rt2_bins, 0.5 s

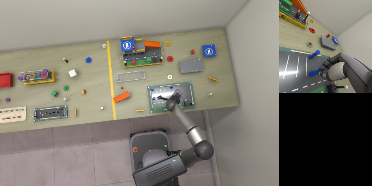R 467 -180 84, 1 1 -100, 71 -71 0, 2, tips 12 32 105, 20 47 105, 5 46 105, -8 34 56. Base. Camera 309 70 1319, 16 -1 -99, -12 -99 0

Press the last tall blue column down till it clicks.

0 128 128 122 128 128 128 244 128 128 128 128 128 128 128 129 129 128 128 128 128 128 128
